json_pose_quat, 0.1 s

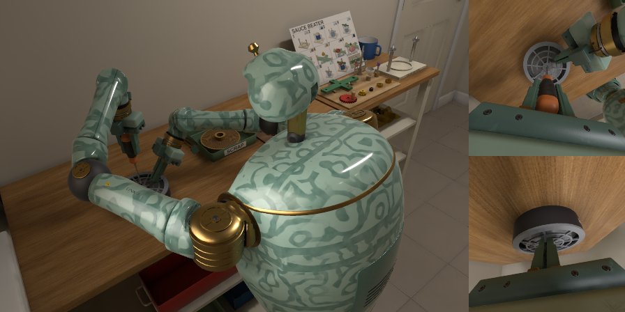R 577 111 62, 7 64 -77, -100 9 -1, 3. L 583 163 199, 0 -1 -100, -84 -54 1, 29. Base. Camera -285 505 797, 61 -52 -59, -68 -73 -6
{"right": {"position": [0.577, 0.111, 0.062], "rotation": [0.253, -0.634, 0.695, 0.226], "gripper": 0.003}, "left": {"position": [0.583, 0.163, 0.199], "rotation": [0.004, 0.877, -0.480, 0.000], "gripper": 0.029}, "base": [0.000, 0.000, 0.000]}

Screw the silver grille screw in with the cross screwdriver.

{"right": {"position": [0.577, 0.111, 0.061], "rotation": [0.253, -0.634, 0.695, 0.225], "gripper": 0.000}, "left": {"position": [0.583, 0.163, 0.196], "rotation": [0.004, 0.876, -0.483, 0.001], "gripper": 0.000}}
